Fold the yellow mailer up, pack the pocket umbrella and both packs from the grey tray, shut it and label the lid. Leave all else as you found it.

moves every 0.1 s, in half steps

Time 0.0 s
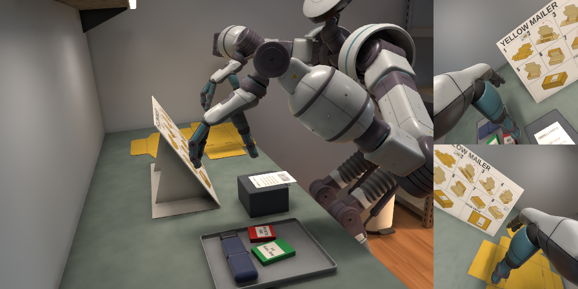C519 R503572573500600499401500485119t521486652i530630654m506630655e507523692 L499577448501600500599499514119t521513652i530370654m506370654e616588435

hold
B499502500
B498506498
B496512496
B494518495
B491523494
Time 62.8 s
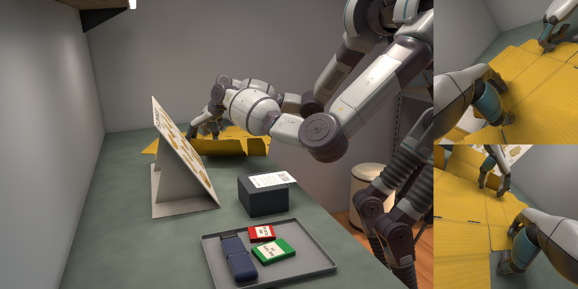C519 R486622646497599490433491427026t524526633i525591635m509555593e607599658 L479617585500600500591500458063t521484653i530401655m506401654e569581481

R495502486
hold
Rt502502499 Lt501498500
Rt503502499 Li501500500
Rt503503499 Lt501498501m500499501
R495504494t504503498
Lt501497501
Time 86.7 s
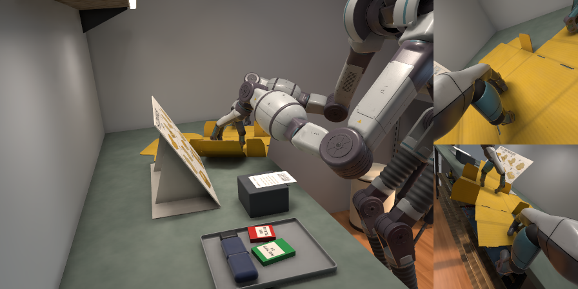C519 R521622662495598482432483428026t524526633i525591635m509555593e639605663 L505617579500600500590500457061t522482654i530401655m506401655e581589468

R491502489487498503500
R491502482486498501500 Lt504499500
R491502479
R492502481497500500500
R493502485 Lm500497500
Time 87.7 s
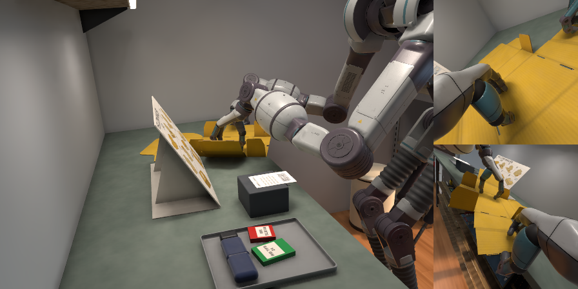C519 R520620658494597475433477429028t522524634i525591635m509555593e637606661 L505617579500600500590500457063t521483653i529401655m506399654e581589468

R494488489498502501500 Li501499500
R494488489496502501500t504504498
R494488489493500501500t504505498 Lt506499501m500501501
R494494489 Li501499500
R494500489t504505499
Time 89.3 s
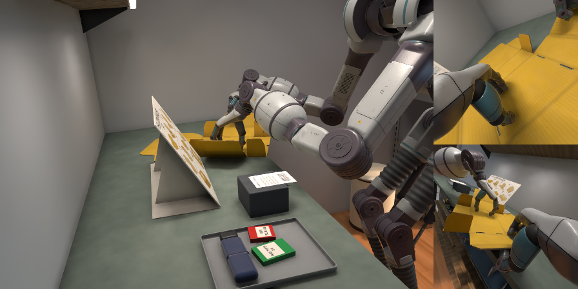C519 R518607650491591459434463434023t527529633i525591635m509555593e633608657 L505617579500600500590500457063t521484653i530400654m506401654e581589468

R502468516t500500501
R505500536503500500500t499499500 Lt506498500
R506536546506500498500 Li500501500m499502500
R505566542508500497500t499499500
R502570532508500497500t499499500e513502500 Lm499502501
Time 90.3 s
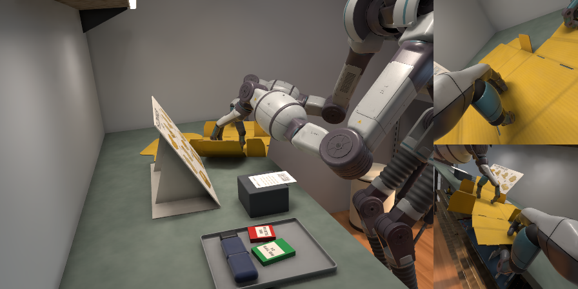C519 R520619660492594466434470432026t524526634i525591635m509555593e636607661 L505617579500600500590500457062t522483653i530401654m506401655e581589468

Lm500500501
hold
R496500488491500502500
R490498467478500504500
R486484453475498507500 Lm500499500
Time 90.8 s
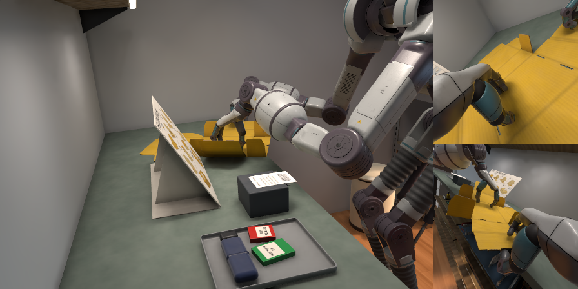C519 R519618657491591460434465434026t524526634i525591635m509555593e636608658 L505617579500600500590500457062t522483653i530401654m506401655e581589468

R489462453485494507500
R496436455495488506500e481500492
R504420449502480509500t500500499e476494501
R507416441501476512500e472494504
R508418433503474513500t501500499e471494502 Li500499500
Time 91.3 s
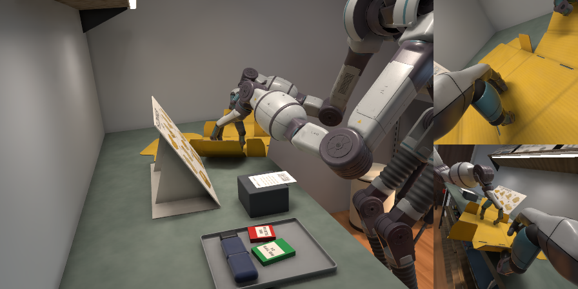C519 R519600642489588454448456427027t523526633i525591635m509555593e631608656 L505617579500600500590500457062t522483653i530401654m506401654e581589468

R507428424503472513500e468496497
R503438416504472512500e467492500 Lt505498500
R502454408509474508500e478480527
R497468401515476506500t501501500e476478531
R494484401518478504500
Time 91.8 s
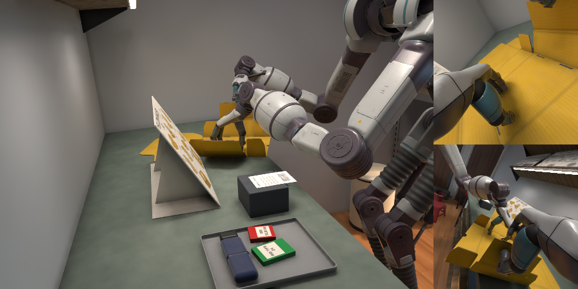C519 R521587620491592461470460413026t524526633i525591635m509555593e624605660 L505617579500600500590500457062t521483653i530401654m506401654e581589468

R488498406518482504500
R488504429514488502500 Li500500501
R491504466t500500501 Lt505499501
R497502492
hold
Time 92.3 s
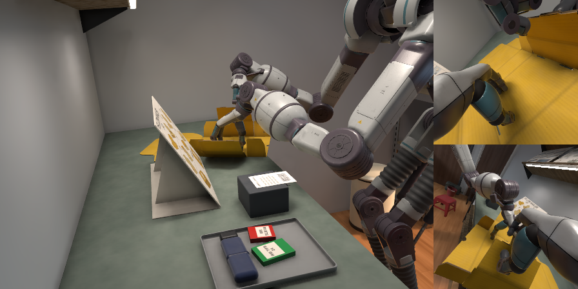C519 R519587608493594468476467409026t525526634i525591635m509555593e618603659 L505617579500600500590500457062t521483653i530401655m506401655e581589468

Lt505499500
R496498501
R496468501t499500500 Li500499500
R491440505502500499500t500499500i500501500
R466450521508498491500t497495504i499505504e442444555
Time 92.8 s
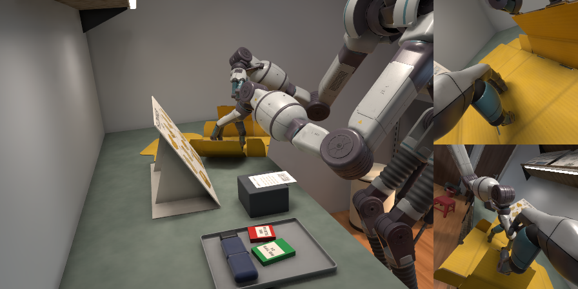C519 R518579609493595469476468408027t524525634i525591635m509555593e614601660 L505617579500600500590500457062t521483653i530401655m506400654e581589468

R437486539514496482500t497490511i498508510e425428563
R418508554517494477500t495491511i498504509e416412568 Lt505500501
R415510553517494477500t498496506i498503506e415412553
R415506553520496477500t498501501i499501502e415404551 Li500499500
R420508550518496478500t499501500e418406538
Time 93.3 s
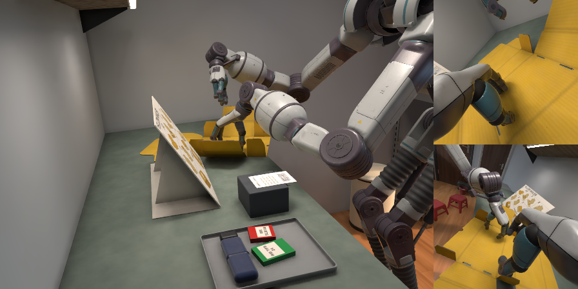C519 R502580620512598482477485404040t520517645i522599646m509555593e594580675 L505617579500600500590500457062t521483653i530401655m506401654e581589468

R432508543518496478500t502500500e427412526
R449506532518496481500e438426515
R469504516513498487500e463454508
Li500499500
hold
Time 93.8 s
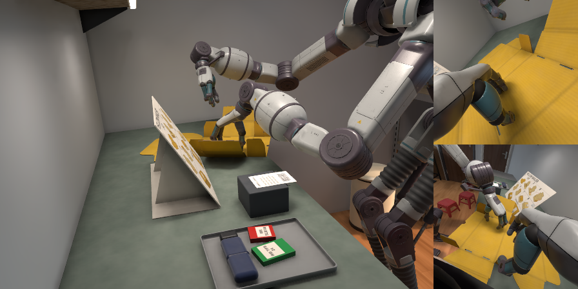C519 R492581627526596494479500402040t522517645i522599646m509555593e581565678 L505617579500600500590500457062t521483653i530401655m506401654e581589468

R497500502 Lt505500500
R497502502
Rt500499501i500502502
Rt501493505i501509506m499501514
Rt501483508i504520508m498511538 Lm500500501
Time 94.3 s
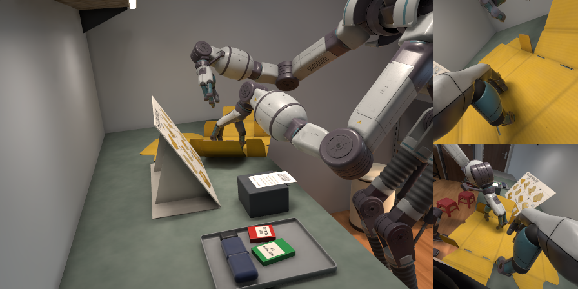C519 R492581627525597494478500402048t522512648i522606651m508554602e581565679 L505617579500600500590500457062t521483653i530401655m506401654e581589468

Rt499476506i505521506m497546555 Li500499500
Rt495479502i507516502m498571544
Rt500487499m499561520
Rt501494499i503505499m501531503
Rm500511499
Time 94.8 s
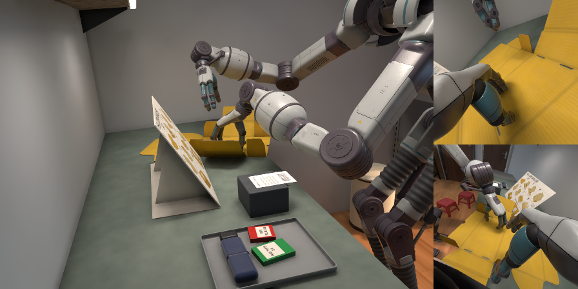C519 R492581627525597494478500402119t521487652i530627654m506627655e581565679 L505617579500600500590500457062t521483653i530401654m506401654e581589468

Li501498500
R494506502t500505502i500497501m500496500
R487512503500500497500t500509502i500493501m500491500e494490502
R482516503499500496500t500511501i500490500m500488500e490482503
R482518506498500494500t500511500i500491499m500489500e488480504 Li499500500
